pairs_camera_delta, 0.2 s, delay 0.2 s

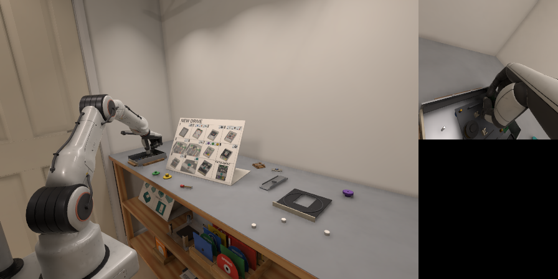R -382 91 1409, 6 90 44, 11 -44 89, 0, tips 24 51 155, 26 81 158, 9 61 103, -14 57 92, -31 55 83. Base. Camera 419, -7 -97 -23

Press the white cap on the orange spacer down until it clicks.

position x=+2 y=-1 z=+0 rotation rx=-5.5 ry=+5.7 rz=+1.6 grip=+1 thumb thumb_x=+0 thumb_y=+6 thumb_z=+0 index index_x=+0 index_y=-7 index_z=+0 middle middle_x=+0 middle_y=+1 middle_z=+2 ring ring_x=+0 ring_y=+0 ring_z=+2 little little_x=+0 little_y=+0 little_z=+1 | base forward=+0 left=+0 turn_left=+0.0
